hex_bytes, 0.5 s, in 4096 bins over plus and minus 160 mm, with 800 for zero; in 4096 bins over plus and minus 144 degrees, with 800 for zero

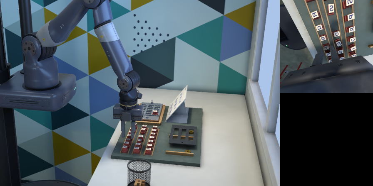R -35 728 1446, -1 100 0, 99 1 -17, 25. Base. Camera 785, 1 36 93, 100 -2 0

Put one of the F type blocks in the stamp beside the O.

8178058AB800800800C4C800800800
